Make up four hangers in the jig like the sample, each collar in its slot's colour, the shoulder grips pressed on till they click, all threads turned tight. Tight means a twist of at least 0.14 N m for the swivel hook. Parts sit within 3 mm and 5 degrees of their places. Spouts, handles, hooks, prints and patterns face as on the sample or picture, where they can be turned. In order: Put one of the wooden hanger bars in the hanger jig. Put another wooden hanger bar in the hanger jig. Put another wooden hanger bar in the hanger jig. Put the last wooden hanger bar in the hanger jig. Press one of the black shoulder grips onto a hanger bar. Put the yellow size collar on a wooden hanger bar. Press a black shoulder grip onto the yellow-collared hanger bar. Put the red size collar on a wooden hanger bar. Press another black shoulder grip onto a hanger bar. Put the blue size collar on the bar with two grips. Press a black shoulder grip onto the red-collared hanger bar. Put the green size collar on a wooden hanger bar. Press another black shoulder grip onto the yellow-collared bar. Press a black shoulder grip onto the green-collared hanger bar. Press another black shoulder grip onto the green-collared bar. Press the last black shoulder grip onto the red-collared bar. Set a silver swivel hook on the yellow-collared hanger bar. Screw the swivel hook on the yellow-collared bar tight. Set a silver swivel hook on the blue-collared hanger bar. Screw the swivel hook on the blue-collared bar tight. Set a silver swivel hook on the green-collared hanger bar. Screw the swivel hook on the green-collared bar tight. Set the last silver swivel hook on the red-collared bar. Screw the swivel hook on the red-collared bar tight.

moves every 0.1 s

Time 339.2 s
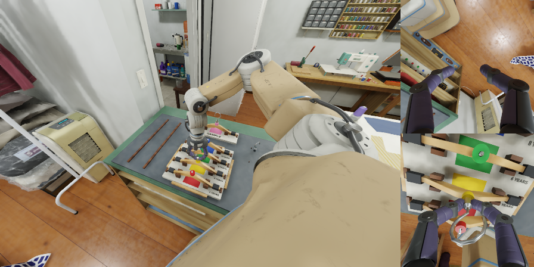C543 R500632346501600500600499493006t500489645i500511646e544533352 L394604240500600500409500458041t500529646i500471646e386519189 E452543

R499498499500443500500
R500499499500443501500
R500499499500444501500
R500499498500443500500e498503500
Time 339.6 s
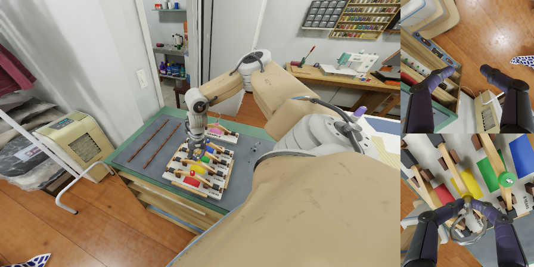C543 R500632346500600500574500567006t500489645i500511646e545532352 L394604240500600500409500458041t500529646i500471646e386519189 E452543

R500498498500443500500
R500499499500448500500
R500499499500457501500
R500499499500474501500
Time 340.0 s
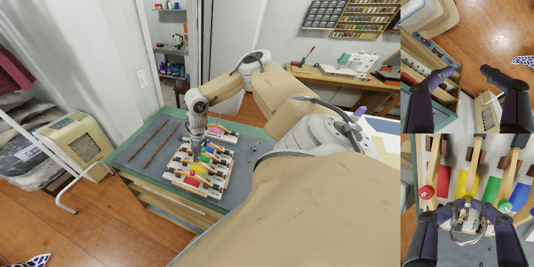C543 R500631346500600500515500599006t500489645i500511646e545533352 L394604240500600500409500458041t500529646i500471646e386519189 E452543

R500498499500489500500
Rt500531480i500457467
hold
Rt500524487i500465478
Rt500509496i500487494
R500498499t500499500i500501500
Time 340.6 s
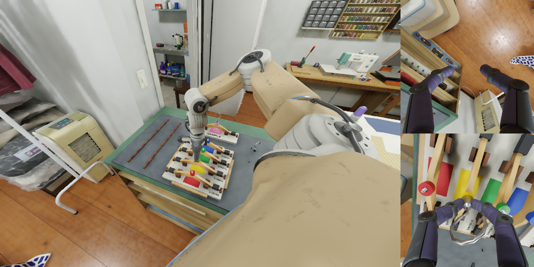C543 R500631346500600500510500599007t500488645i500512646e545532352 L394604239500600500409500458041t500529646i500471646e386519189 E452543

Rt500497500i500503500
Rt500496500i500504500
hold
hold
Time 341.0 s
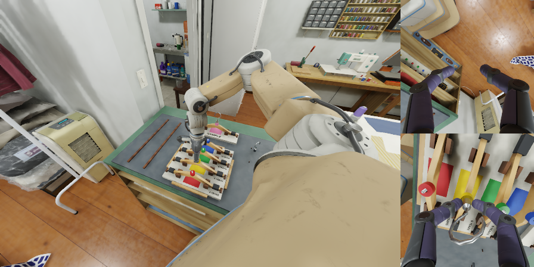C543 R500631346500600500511500599016t500484646i500516646e545532352 L394604239500600500409500458041t500529646i500471646e386519189 E452543

Rt500498500i500502500
Ri500502500
Rt500498500
R500498499500503500500
R500498499500517500500
R501498498500534500500
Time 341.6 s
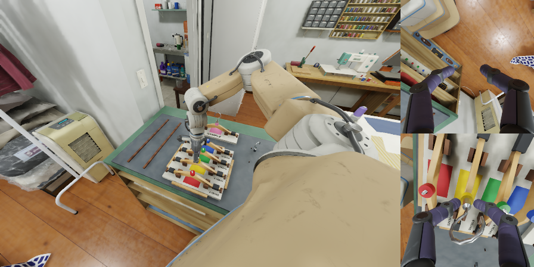C543 R500631346500600500520500598020t500481646i500518646e545532352 L394604239500600500409500458041t500529646i500471646e386519189 E452543

R501498498500547500500e499502500
R501499499500554500500
R500498499501557500500
R500499499501557500500
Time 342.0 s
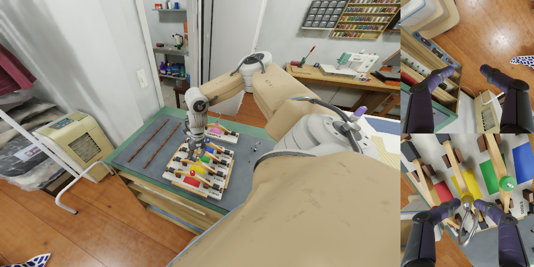C543 R500631346500600500580500560020t500481646i500518646e546534352 L394603239500600500409500458041t500529646i500471646e386519189 E452543

R500499498500558500500
R501499499500557500500e499503500
R501498499500557500500
R501498499501557500500
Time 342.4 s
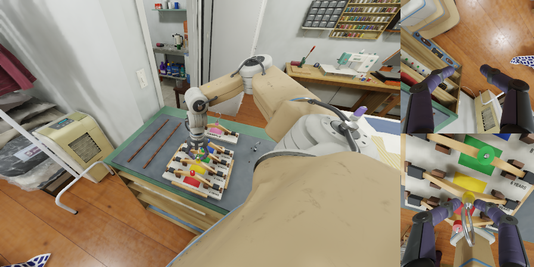C543 R500631346500600500598500482020t500481646i500518646e546535352 L394603239500600500409500458041t500529646i500471646e386519189 E452543

R501499498501557500500
R500499498500557500500
R500498498500557500500e498503501
R500498499500557500500
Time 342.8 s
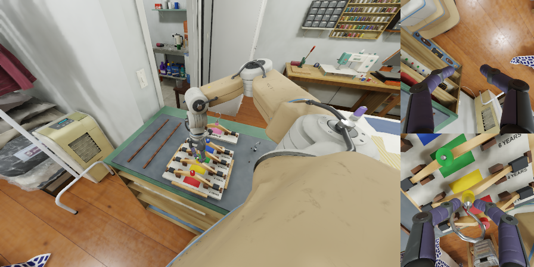C543 R500631346500600500554500416020t500481646i500518646e547538352 L394603239500600500409500458041t500529646i500471646e386519189 E452543

R501499499500558500500
R501499499500558500500
R501498499500557500500e498502501
R500498499500557500500e497496500
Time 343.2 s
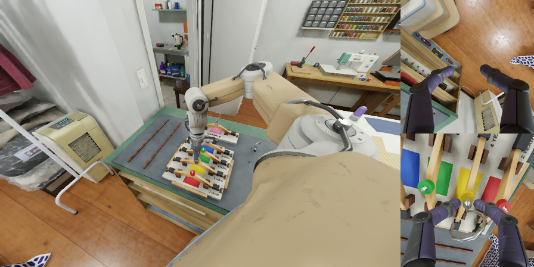C543 R500631346500600500476500403020t500481646i500518646e548539352 L394603239500600500409500458041t500529646i500471646e386519189 E452543

R500498499501558500500
R500498499501558500500e497499500
R501499498500557500500
R500499499500557501500
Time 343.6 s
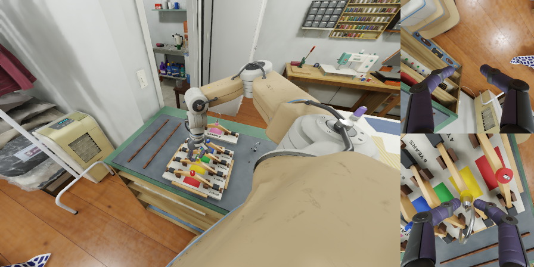C543 R500631346500600500412500452020t500481646i500518646e547539352 L394604239500600500409500458041t500529646i500471646e386519189 E452543

R501499499500551500500e498498500
R501499499500544500500
R500498499500527500500
hold
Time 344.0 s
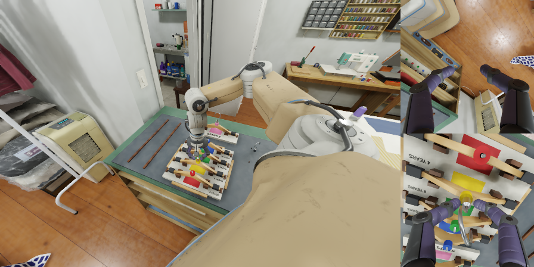C543 R500631346500600500400500510020t500481646i500518646e547539352 L394604239500600500409500458041t500529646i500471646e386519189 E452543

hold
hold
R501498498500500500500t500504500i500496500
R501498498500501500500
R501499498t500504500i500496500
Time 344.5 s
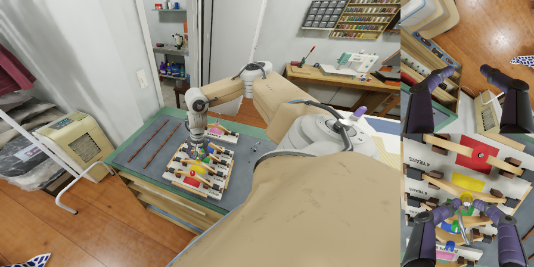C543 R500631346500600500401500512015t500484646i500515646e547539352 L394604239500600500409500458041t500529646i500471646e386519189 E452543

Rt500504500i500496500
Rt500499500i500496500
R500500499i500496500
Rt500512495i500483492
